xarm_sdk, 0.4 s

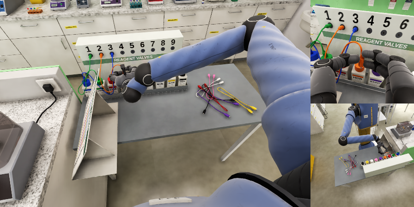R 804 -20 1001, 95 7 -29, 8 -100 2, 5, tips 0 -17 158, 15 8 160, -15 13 160. Base. Camera 132 -26 1507, 62 -16 -77, -25 -97 0
arm.set_servo_cartesian([803.5, -20.3, 1001.4, 175.7, -73.0, 8.4])
arm.set_gripper_position(29)
arm.move_thumb(0.0, -17.3, 158.3)
arm.move_index(15.2, 7.5, 160.1)
arm.move_middle(-15.2, 13.3, 160.2)
base.move(0.0, 0.0, 0.0)

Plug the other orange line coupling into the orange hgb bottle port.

arm.set_servo_cartesian([834.0, -13.0, 999.4, 162.5, -86.4, 12.3])
arm.set_gripper_position(0)
arm.move_thumb(0.0, -5.3, 151.6)
arm.move_index(15.2, -2.5, 154.0)
arm.move_middle(-15.2, 3.2, 155.1)
base.move(0.0, 0.1, 0.0)
